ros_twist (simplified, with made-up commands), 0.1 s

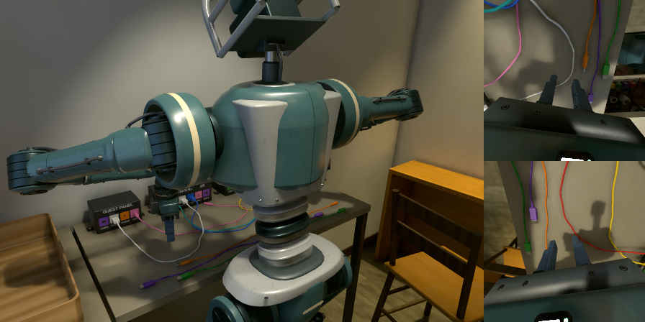R 276 -431 84, 0 0 -100, 96 27 0, 30. L 275 149 81, 0 0 -100, -96 28 0, 30. Base. Camera -525 467 609, 77 -54 -34, -58 -82 1

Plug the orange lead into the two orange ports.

right_twist: {linear: {x: -0.102, y: -0.192, z: -0.033}, angular: {x: 0.01, y: 0.02, z: -0.65}}
right_gripper: {position: 0.030}
left_twist: {linear: {x: -0.109, y: -0.042, z: -0.023}, angular: {x: 0.02, y: -0.04, z: 0.63}}
left_gripper: {position: 0.030}
cmd_vel: {linear: {x: 0.000, y: 0.000}, angular: {z: 0.00}}
